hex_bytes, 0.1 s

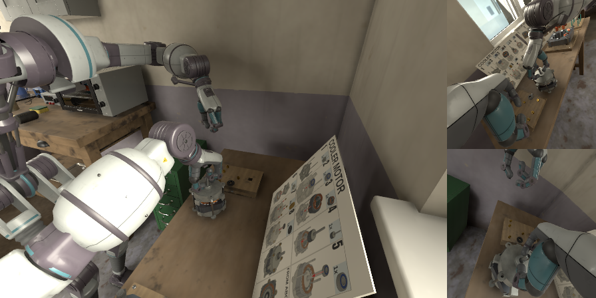R -68 441 515, -1 100 -3, 68 3 73, 12, tips 25 35 134, 27 78 136, 8 56 79. L -65 342 736, -1 100 0, -55 -1 84, 9, tips 24 -37 133, 26 -79 135, 8 -54 93. Base. Camera 535, -2 51 86, 100 4 0

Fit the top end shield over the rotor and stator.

7FA7FA8077D87F8800FFF800800800800800800800800800800800800800800800EF1800800800800800800800800800800800800
